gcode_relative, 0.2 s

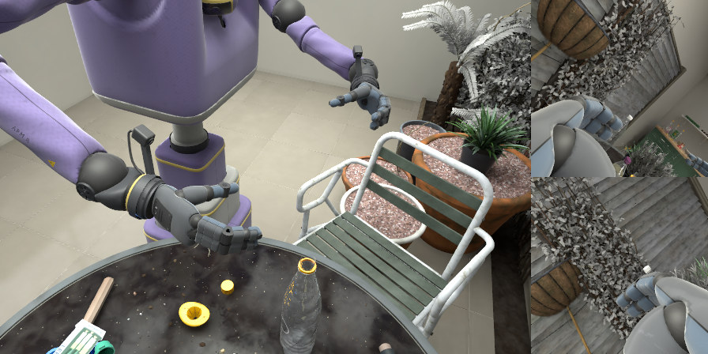R 474 -544 1150, 73 64 -23, 66 -75 -1, 83, tips 17 -11 104, 26 92 107, 7 92 107. L 551 -170 1137, -37 -92 -7, -93 38 0, 83, tips 17 11 104, 26 -92 107, 7 -92 107. Camera 651 -874 1515, -30 72 -63, 92 40 2

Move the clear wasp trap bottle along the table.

T1 G91 G1 X0.2 Y-0.2 Z-18.7
T2 G91 G1 X0.2 Y-0.1 Z-18.8
